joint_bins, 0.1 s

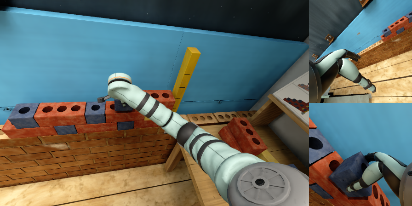R joints 52 35 -20 95 42 -116 84, 641 -281 782, 4 -22 -97, 92 -38 13, 81, tips 12 -4 104, 18 93 100, 4 89 106. L joints -66 81 120 115 146 -104 47, 319 457 1119, 0 0 -100, -100 0 0, 81, tips 13 10 103, 18 -89 104, 3 -90 105. Torso joints 136. Base. Head -37 32. Camera 209 -54 1245, 50 -51 -70, -58 -80 17

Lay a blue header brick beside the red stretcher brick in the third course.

128 128 128 128 128 128 128 214 128 128 128 128 128 128 128 128 128 128 128 128 128 128 128 128 255 128 128 128 128 128 128 128 128 128 128 128 128 128 128 128
